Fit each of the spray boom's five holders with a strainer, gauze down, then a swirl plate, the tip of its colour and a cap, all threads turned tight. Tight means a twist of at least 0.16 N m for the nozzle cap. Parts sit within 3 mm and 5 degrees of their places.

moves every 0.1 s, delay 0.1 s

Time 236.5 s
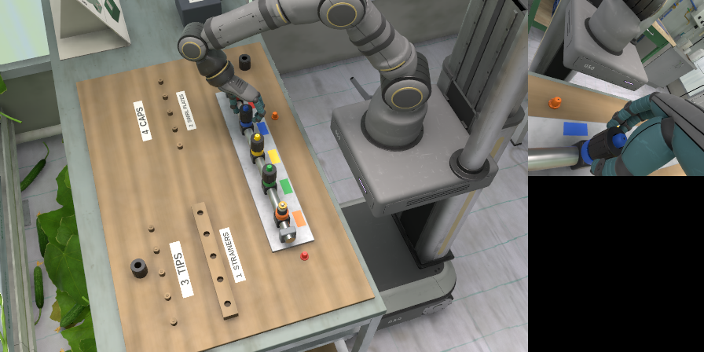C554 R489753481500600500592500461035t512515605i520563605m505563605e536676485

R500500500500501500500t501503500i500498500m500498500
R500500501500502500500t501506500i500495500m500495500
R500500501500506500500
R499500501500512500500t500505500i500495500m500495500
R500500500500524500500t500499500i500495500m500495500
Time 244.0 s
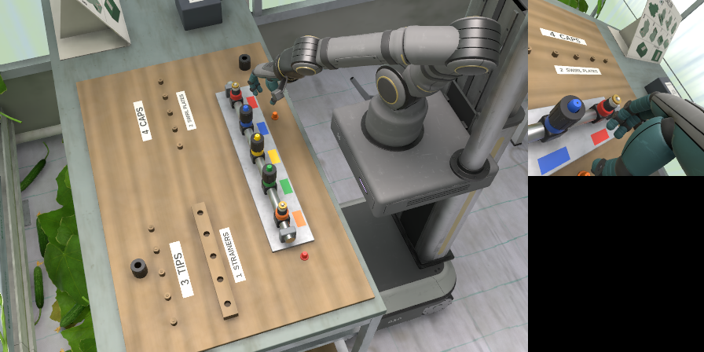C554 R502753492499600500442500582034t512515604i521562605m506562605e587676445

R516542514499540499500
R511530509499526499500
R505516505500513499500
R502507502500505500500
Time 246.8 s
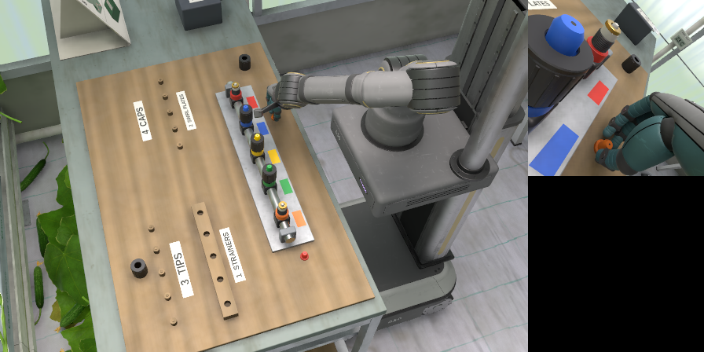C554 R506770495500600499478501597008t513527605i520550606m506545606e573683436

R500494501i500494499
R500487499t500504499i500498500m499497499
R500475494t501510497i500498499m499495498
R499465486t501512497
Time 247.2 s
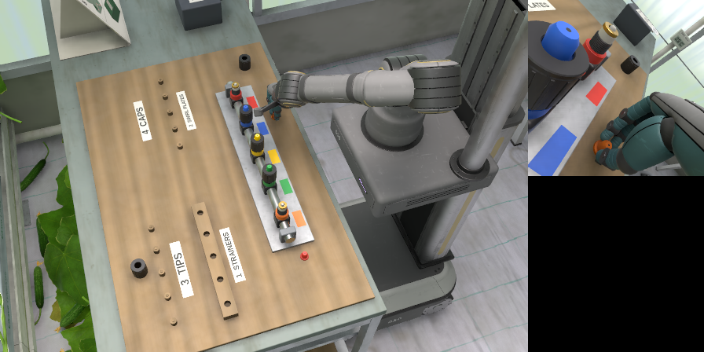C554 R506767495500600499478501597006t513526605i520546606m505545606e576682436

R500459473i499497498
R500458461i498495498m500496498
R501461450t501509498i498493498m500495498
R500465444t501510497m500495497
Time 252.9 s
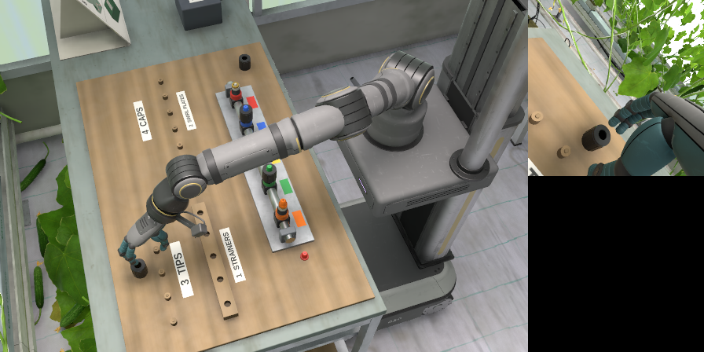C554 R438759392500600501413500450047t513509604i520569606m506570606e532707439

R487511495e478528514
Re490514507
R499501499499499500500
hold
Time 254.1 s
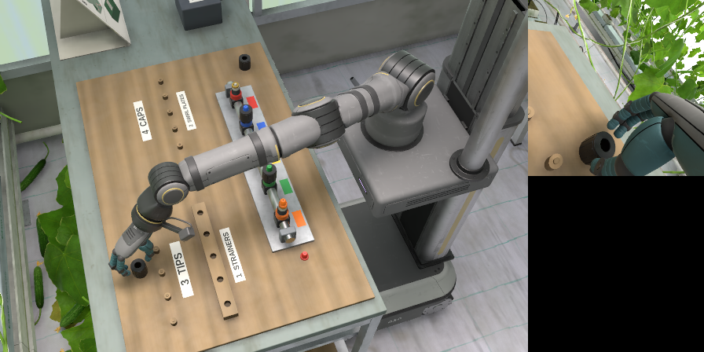C554 R435765391500600500416500446032t513516605i520562605m506561606e526715443

R500505500t500505500i500495500m500494500
Rt500505500i500495500m500494500
Rt500505500i500495500m500499500
R500500501t500502499i500499500m500498499
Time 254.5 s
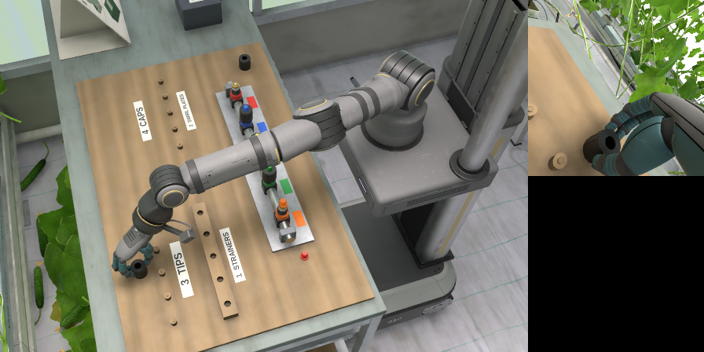C554 R436766391500600499416500446025t513519605i520557606m506556606e526716442

R500497501500499500500t500506498i500498499m499496498
R501492501t501510498i499496499m499494498
R506484503500493500500t501513497i499495499m499493498
R516475507500485500500i499495499m500494498e515471493
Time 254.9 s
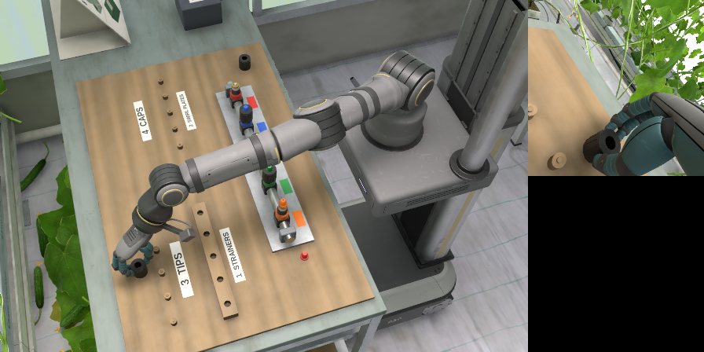C554 R436765391500600499417500444023t513521605i520557605m505556605e527715442

R530469512500471500500m500494498e523460492
R543463516500458500500e525459493
R551462519500446500500e519466499
R554462521500437500500e509476506
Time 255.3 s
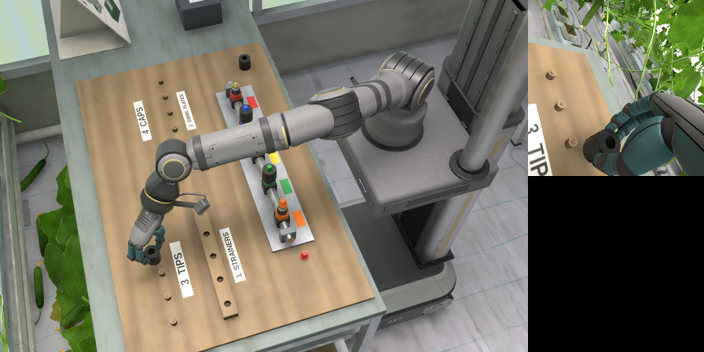C554 R448754395500600500446500416023t513521604i520557605m505556606e535702440

R554466521500433500500e498486510
R554470521500431500500e491493513
R553474520500430499500
R553476521500430499500
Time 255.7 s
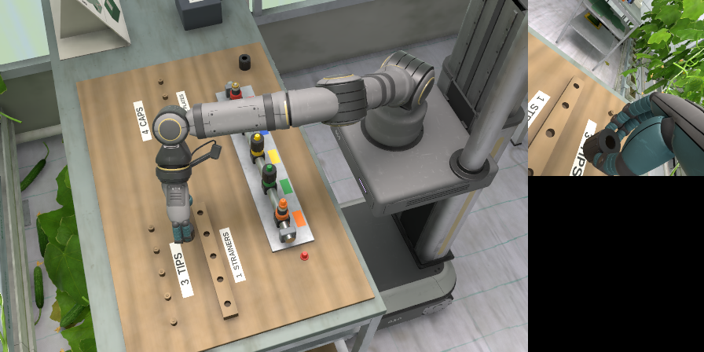C554 R468742402499600499530500405023t513521604i520557605m505556606e534698443

R554479521500431499500
R555482522501433499500e503493502
R557485522501434499500e511479505
R560488524501434499500e522465509
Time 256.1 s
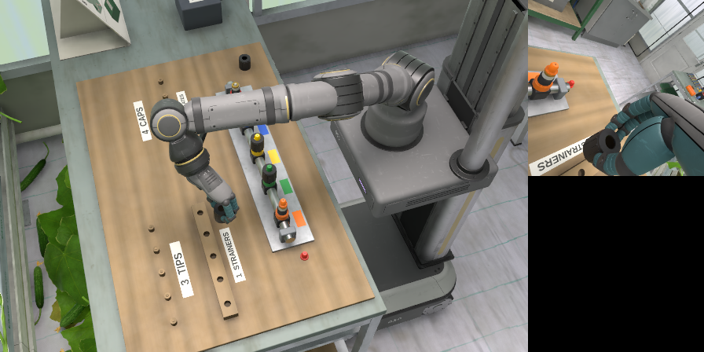C554 R486737410499600499588500452023t513521604i520557605m505556606e535695445

R562493524501436500500t499511497i499494498e534460506
R562500523501443500500e545464498
R554507520502455500500e545473493
R539510516502469499500
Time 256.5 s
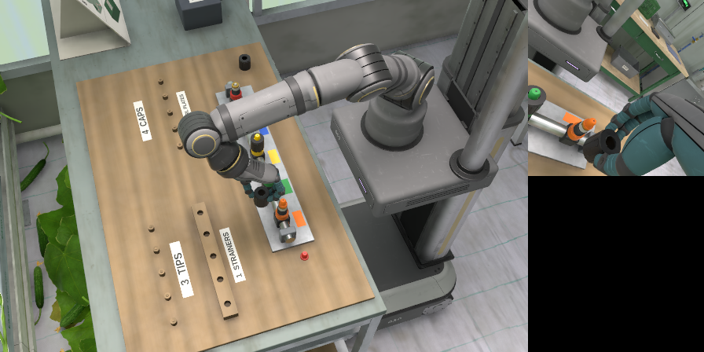C554 R503737416500600498600501508023t512521604i519557605m505556605e548683446

R524509511502482500500
R511505506501491500500
hold
hold
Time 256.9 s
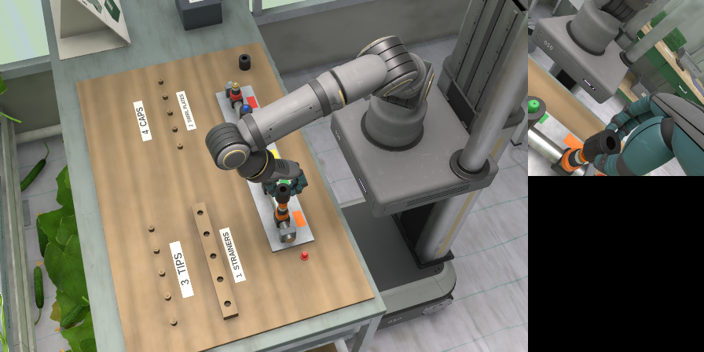C554 R510739419500600499597500524023t512520604i519557605m505556605e553680445

hold
R499502500501500499500
R499505499
R499510499
R499514499
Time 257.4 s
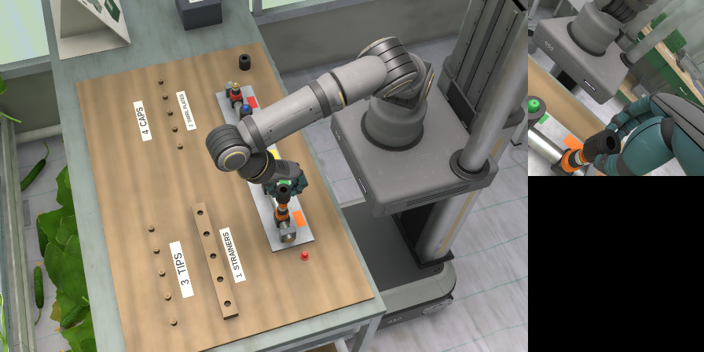C554 R510740418501600500597499524023t512520604i519557605m505556605e553681444

R500517500t502512498i500495499
R500517500
R500515501
R500512501
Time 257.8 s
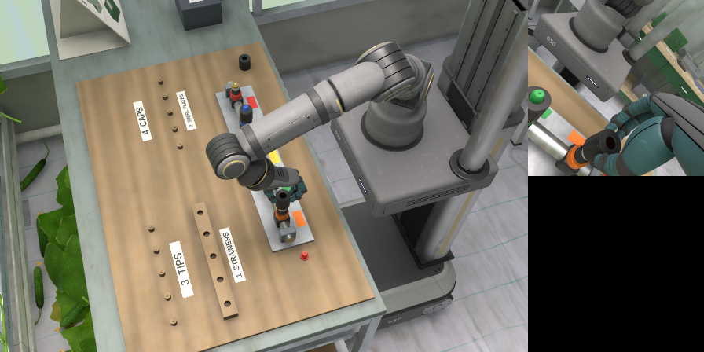C554 R510745418501600500597499524023t513521605i520557605m505556605e552682443

R499509501
R499506501
R499504501
hold
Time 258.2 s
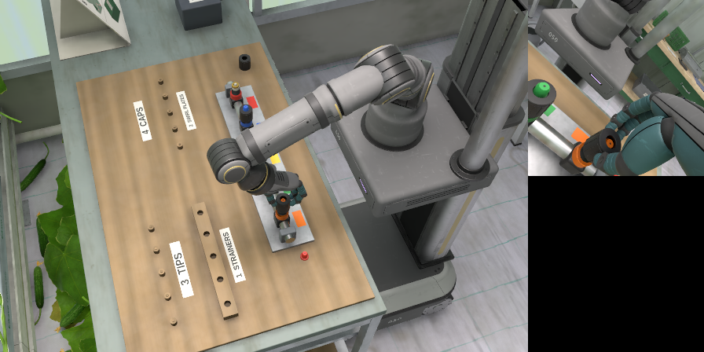C554 R510748418501600500597499524023t513521605i520557605m505556605e552682443

R499503500
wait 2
R499502500
R499501500
R499501499
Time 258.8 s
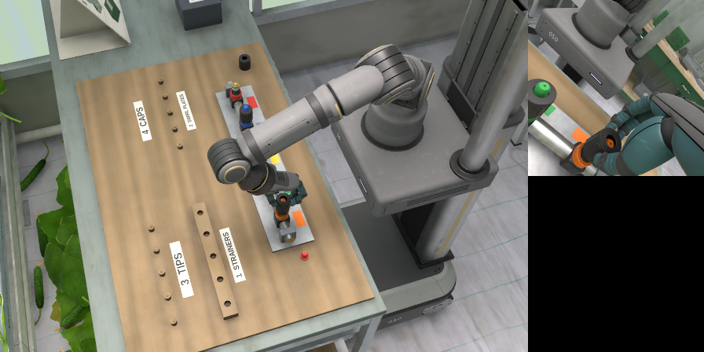C554 R510748418501600500597499524023t513521605i520557605m505556605e552682443

R499501499
R499502499
R499502501
R500501502
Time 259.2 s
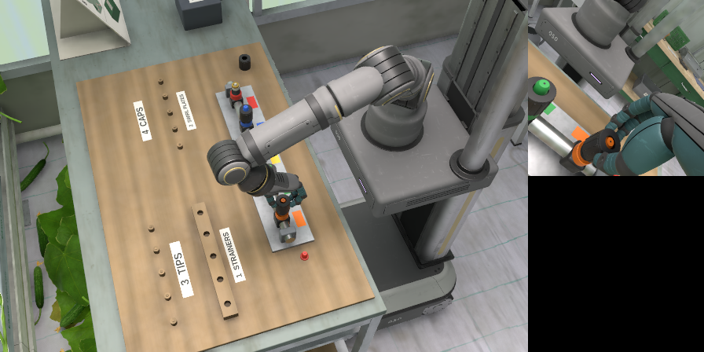C554 R510748418501600500597499524023t513521605i520557605m505556605e552683442

hold
R500500501
hold
hold
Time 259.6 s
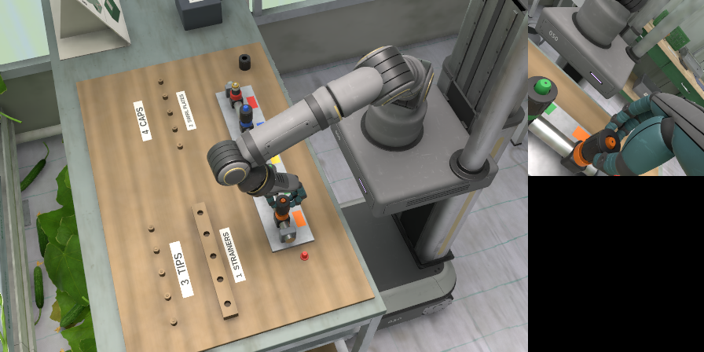C554 R510749418501600500597499524023t513521605i520557605m505555605e552683442

Rt500511497
hold
hold
hold
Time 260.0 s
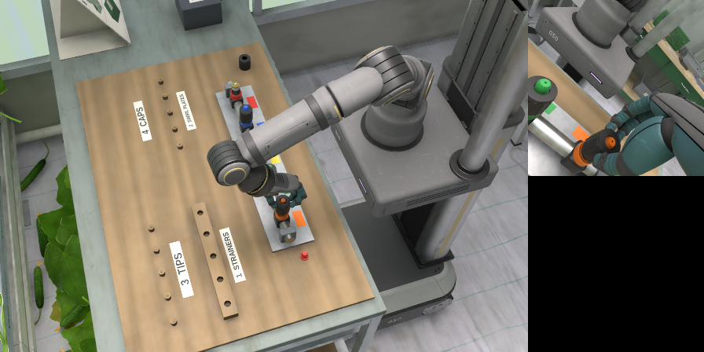C554 R510749418501600500597499524023t513521605i520557605m505555605e552683442

R500501501500504500500t500515496i499493498m500493497
R500502501500510500500
R500502501500524500500t500516496i499492498
R500501501500538500500t501516496m500493498e505492505
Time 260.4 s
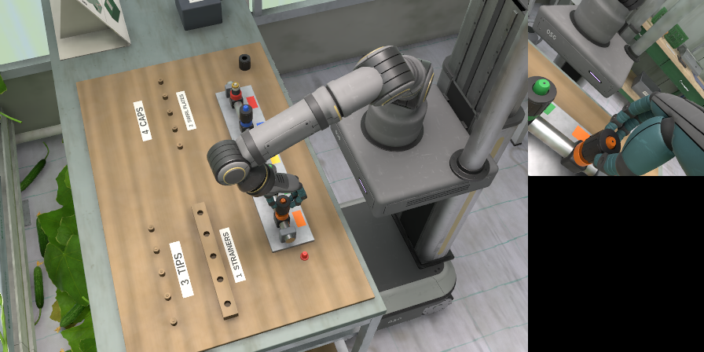C554 R510749418501600500598499518022t512521604i520556605m505555605e552682443

R500500501500554500500
R500500500500566500500
R500500500500573500500
R500500500500575500500
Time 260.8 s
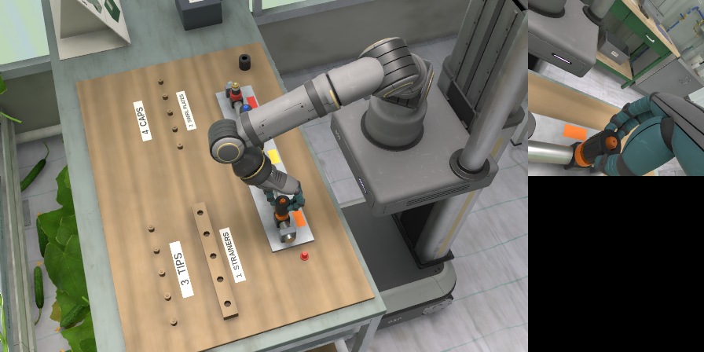C554 R509749418500600500591500458022t511520605i520556605m506555605e557676447

R499500501500575500500
R500500501500574500500t504517496i499494499e537468555
R500500501500568500500
R500501502500561500500
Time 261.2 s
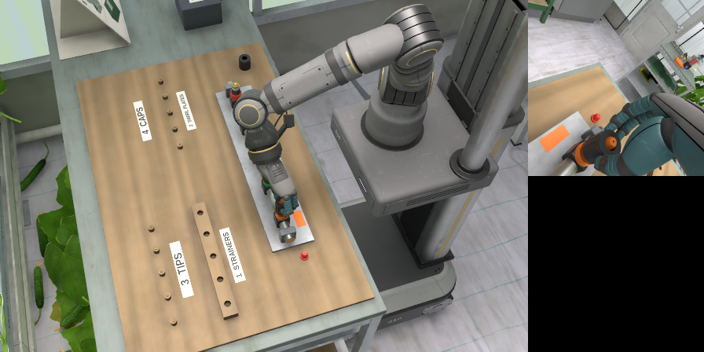C554 R509749418500600501518501402022t511520605i520556605m506555605e568666463

R501502502500554500500e499487590
R501502501500547500500
R500500500499541501500t506515496i498493498m499491497
R500500499499537502500
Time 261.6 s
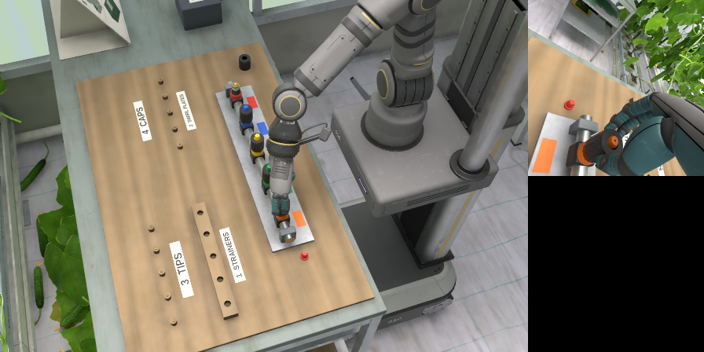C554 R509750419501600501466502406022t510522604i520557605m506557606e568663487

R500500499499535502500
R501500500500532501500
R501501500500530500500
R501501499501529500500
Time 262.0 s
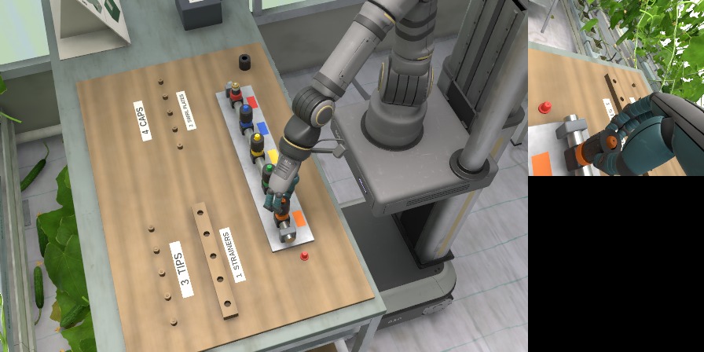C554 R509750419500600500432500427022t513521605i519557605m505556606e572663488

R500500499501529501500
R500500499501529501500
R500500500500536501500
R500501500500550501500
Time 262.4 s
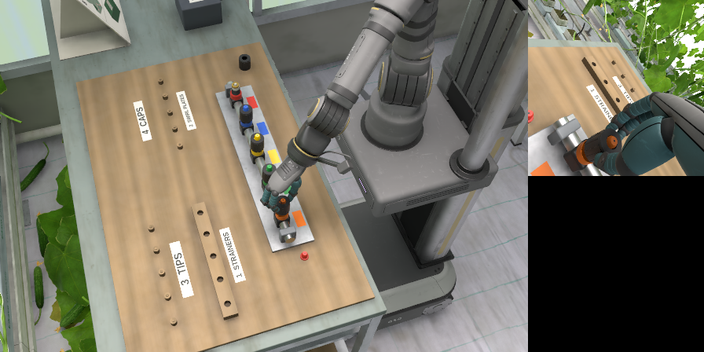C554 R509750419501600501412501453022t513522605i519557605m505556606e572663486

R500501500501564501500
R500501500502573501500e510507432
R500500500502576501500t501515496i499491498e523516417
R500499499501576502500
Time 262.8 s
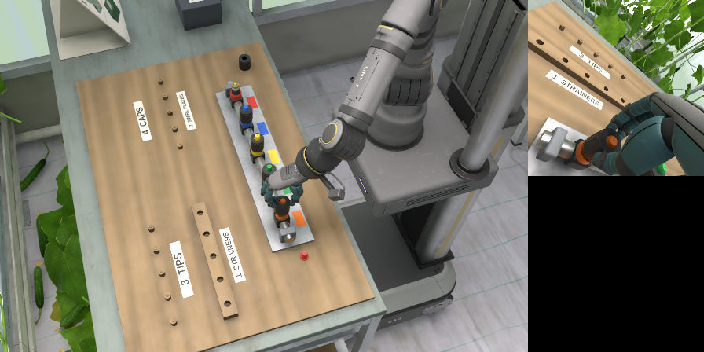C554 R509750419502600501402502521022t514521605i519557605m505555605e573664469

R500498499501577503500
R500500499501576502500e500540427
R500500499501576500500
R500501499500576499500e470539452
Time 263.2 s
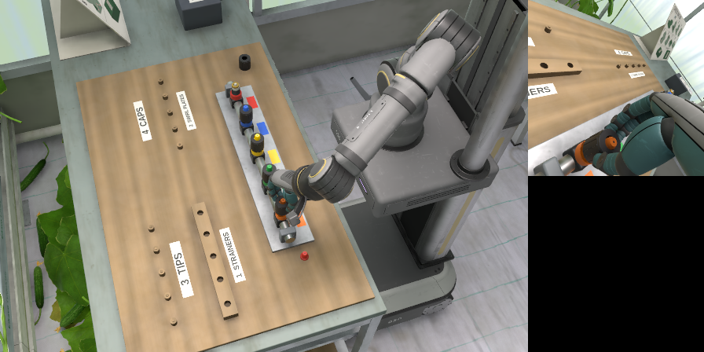C554 R510750419500600500455499589022t513521605i519557605m505555605e577676444

R500500499500570499500
R500500500500559499500
R500500500501543499500e475518488
hold
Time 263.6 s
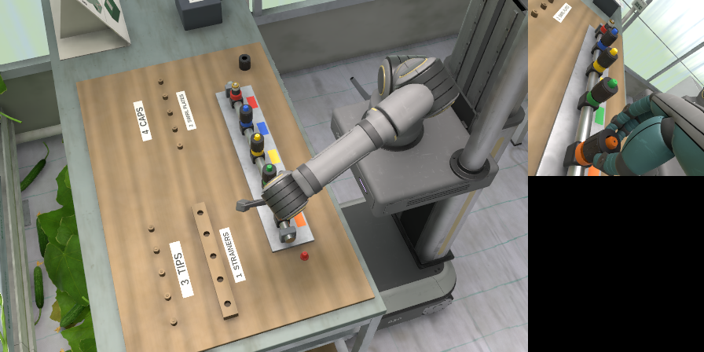C554 R510750418500600500530500595022t513521605i519557605m505555605e567686434

R500500501500510500500
hold
hold
Rt500516496m501494498
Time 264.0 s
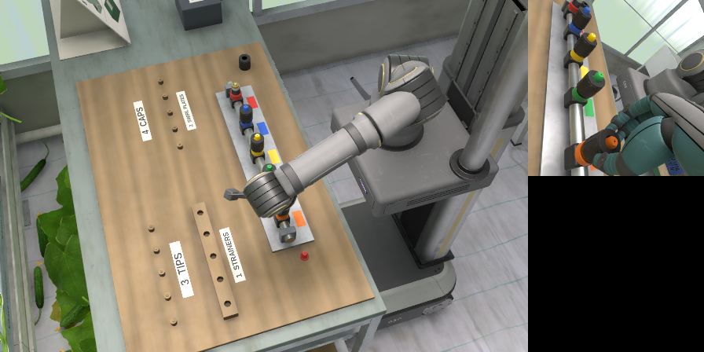C554 R510750418500600500543499590022t513521605i519557605m505555605e565686434

Rt500512497i500494498m500495498
Rt500504499i500498499m500498499
R499500501500498500500t500499500i500501500m499500500
R499500501500497500500t500499500i499502500m500501500
R499500500500494500500t500499500i499502500m500502500
R499501501500485500500t500498500i500503500m500503500
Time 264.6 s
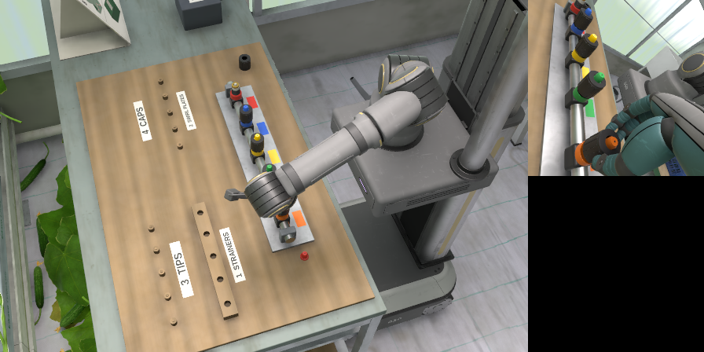C554 R510750418500600501539499592027t513518605i519559605m505557605e566686434

R499501501500472500500t500495500i500505500m500508500
R499502501500454500500t500496500i501504500
R499502501500438500500t500498500i501502500m500504500
R499501501500428500500
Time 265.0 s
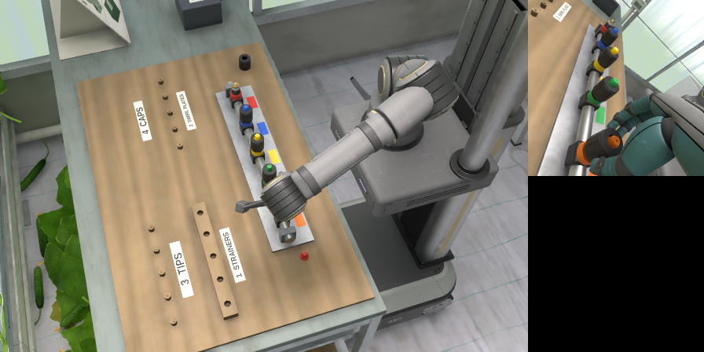C554 R510751418500600500498500600036t513515605i520563605m505563606e573682437

R499501502500424500500
R499502501500423500500e519461560
R499503501500423500500
R499503501500423500500
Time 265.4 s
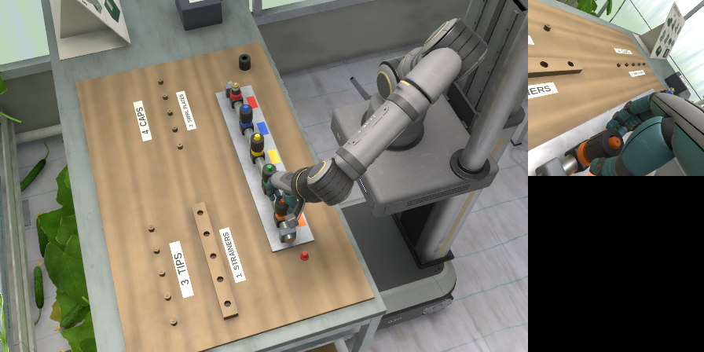C554 R509751419500600501422500562035t513515605i520563605m505563606e581669454

R500504500500423499500t500501500
R501505499500423499500e440488601
R501505499500423499500e436504599
R499501499499424500500e440521593
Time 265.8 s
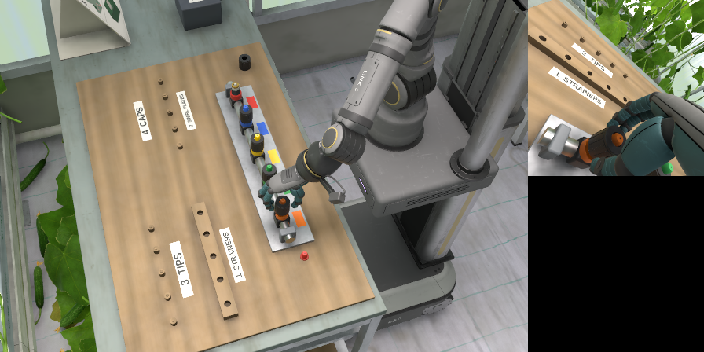C554 R510753419501600502402502478035t513516605i520563605m505563606e565663485

R499497500498426500500
R498498500499428500500
R498499500499429500500
R499501500500428500500
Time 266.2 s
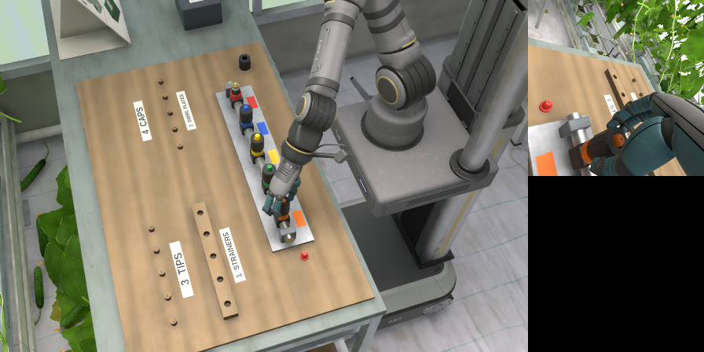C554 R509752418500600501451501413035t513516605i520563605m505563606e542681514

R500502500500426499500
R501501501500423499500
R501501500499422499500
R501500500499422499500
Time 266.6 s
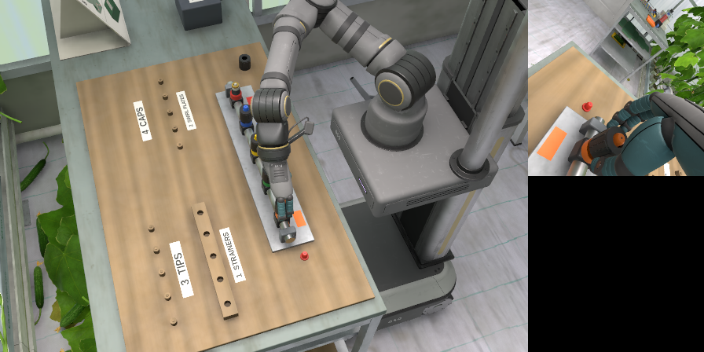C554 R509752419500600502535501406035t513516605i520563605m505563606e522710516

R500500500499422499500e466532441
R500499500499422500500
R500500501500423500500e482505433
R500499500500430500500e492485438
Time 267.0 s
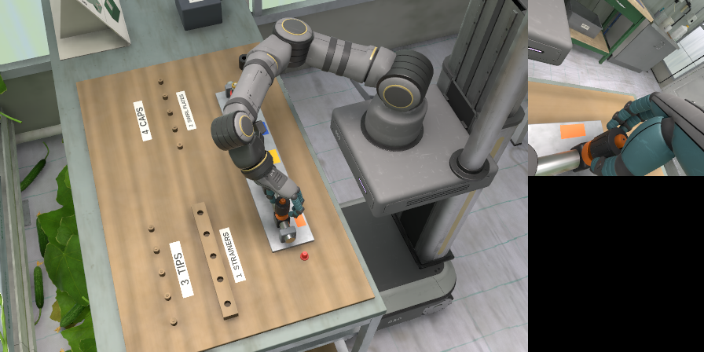C554 R510753419500600500595500468035t513516605i520563605m505563606e512719496

R500498500500442500500e500472450
R499497500500460500500
hold
Re502492493
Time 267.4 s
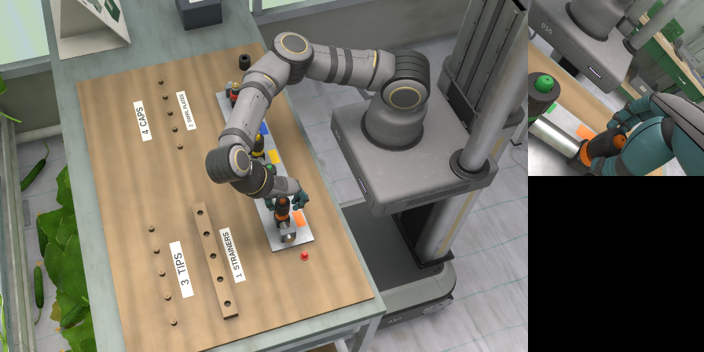C554 R510752419501600500597499523035t513516605i520563605m505563606e512712482

hold
R500499501500500501500
hold
hold
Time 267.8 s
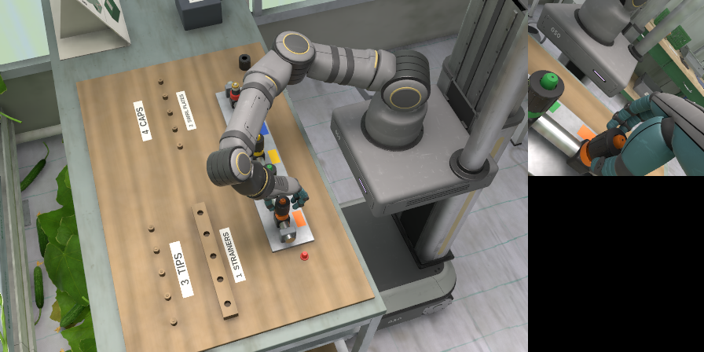C554 R510752419500600500597500524035t513516605i520563605m505563606e513710482

R500499500500501500500t500505500i500496500m500496500
R500499500500502500500t500506500i500495500m500494500e502494501
R500499500500506500500e503490503
R500500501500511500500t499500500i500495500m500494500
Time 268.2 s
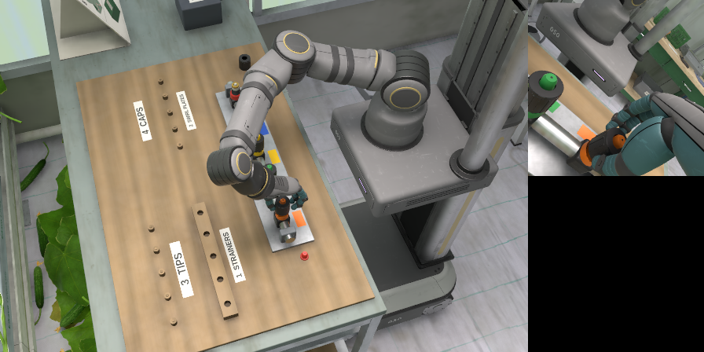C554 R510752418500600501598500521027t513519605i520559605m505558606e513709482

R500500501500523500500i500495500m500494499
R500500501500537500500i500495500m500494499
R499499501499553500500t501503499i500499500m500499499
R499499501499565500500t502510498i499498499m500497499
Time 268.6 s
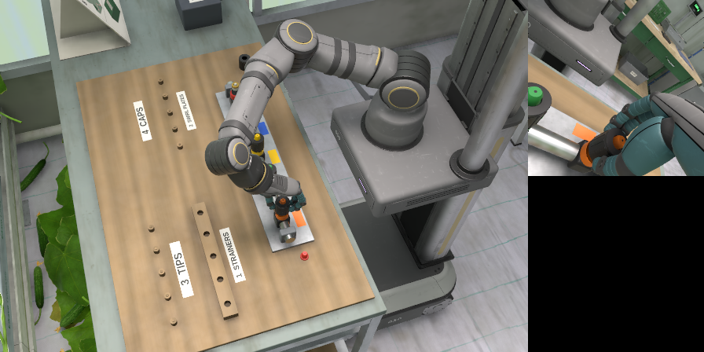C554 R510752418500600501599500486025t512517605i520555606m505555606e515706490

R499499501499572500500t502515497i499496499m500495498
R499499501499575500500t502517496i499493498m500492497e536469556
R499499501499576499500m500491497
R499499501499576499500i499492497
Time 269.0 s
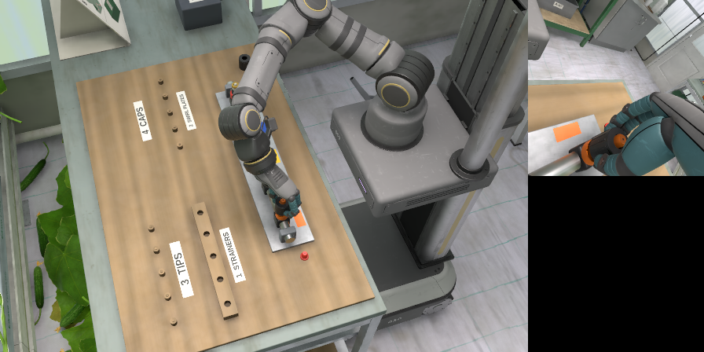C554 R510752418500600500556501417023t512521604i520556605m505556606e525696509

R500499501499576500500
R500498501499574500500m500490496
R500498501499567500500
R499499501498558500500
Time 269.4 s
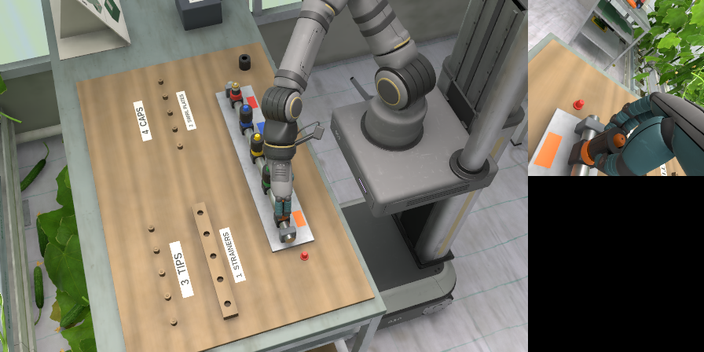C554 R509752418500600500475500403023t512521604i521556605m506556606e549673507

R499499501499551500500e568462442
R500500501499546500500e555477449
R500500501500543500500
R501501501500542499500
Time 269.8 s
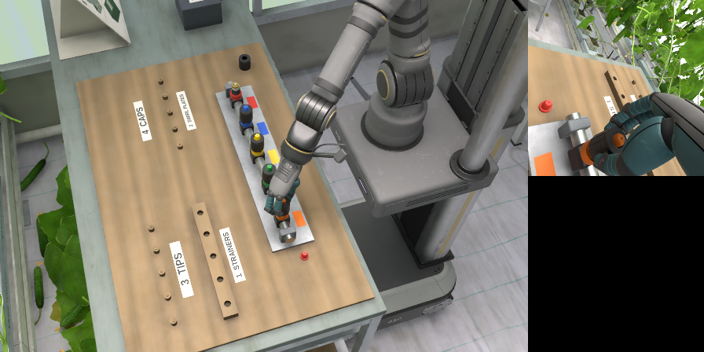C554 R509752418499600499427499431023t512521604i521556605m506556606e569663490

R501500501500544499500
R500500501500553500500
R500500501500564501500t503513497i498491498m499489496
R500500502501572501500e509506442
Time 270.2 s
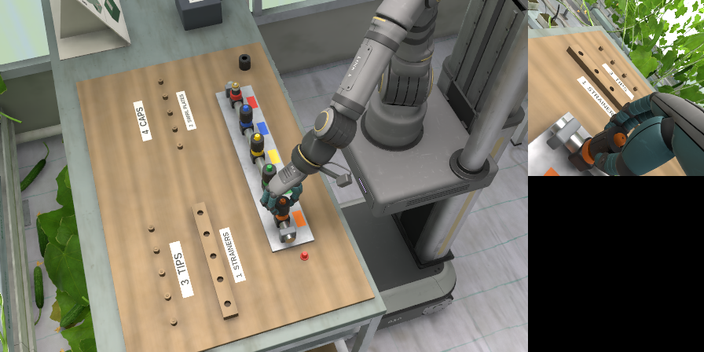C554 R509753419501600499402501482022t513521604i521557605m506556605e571663481

R500499502501575501500e522514424
R500498501501577501500
R501497500500579502500t499515496m500492497
R501499500500577502500
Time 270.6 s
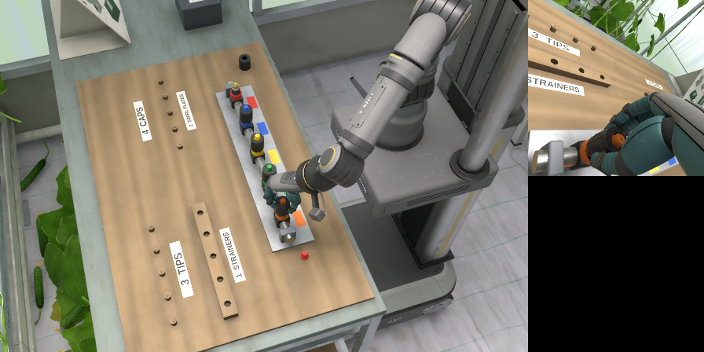C554 R509753419499600500423500564022t515520605i520555605m505554605e578669455

R501499500500575501500e489540438
R501499500500574500500
R501499500500572499500
R501499500500563499500e466529476
